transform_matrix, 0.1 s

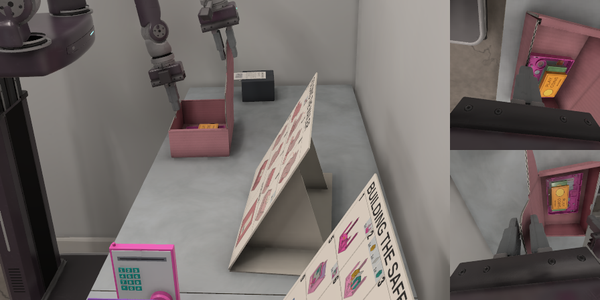R 554 -85 276, 20 5 -98, -98 0 -20, 20. L 383 31 92, 20 -9 -98, 98 2 20, 0. Base. Camera 659 -1526 666, -8 90 -42, 100 6 -5
right matrix: 0.006 -0.980 0.200 0.554 -0.999 0.003 0.047 -0.085 -0.047 -0.200 -0.979 0.276; gripper: 0.020
left matrix: -0.005 0.980 0.198 0.383 0.996 0.023 -0.090 0.031 -0.093 0.197 -0.976 0.092; gripper: 0.000
base: 0.000 0.000 0.000

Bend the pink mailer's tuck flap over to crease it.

right matrix: 0.007 -0.979 0.203 0.556 -0.999 0.003 0.048 -0.085 -0.048 -0.204 -0.978 0.272
left matrix: -0.005 0.981 0.194 0.383 0.996 0.023 -0.091 0.031 -0.093 0.193 -0.977 0.089
